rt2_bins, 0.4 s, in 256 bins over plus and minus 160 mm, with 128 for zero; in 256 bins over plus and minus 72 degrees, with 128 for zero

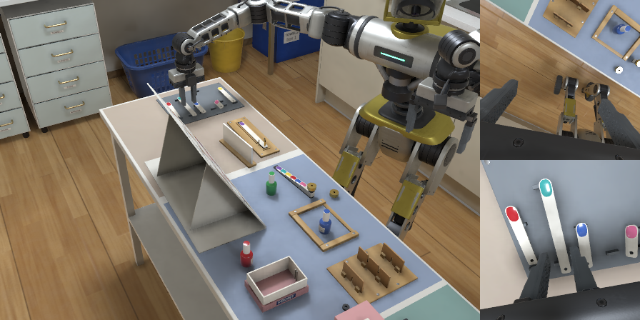R 353 -597 46, 0 0 -100, -95 30 0, 28. L 375 256 302, 0 0 -100, 0 -100 0, 110. Base. Camera 1351 576 950, -58 -54 -61, -68 73 -1

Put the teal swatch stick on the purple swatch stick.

0 127 129 113 128 128 128 190 128 128 128 128 128 128 0 128 128 128
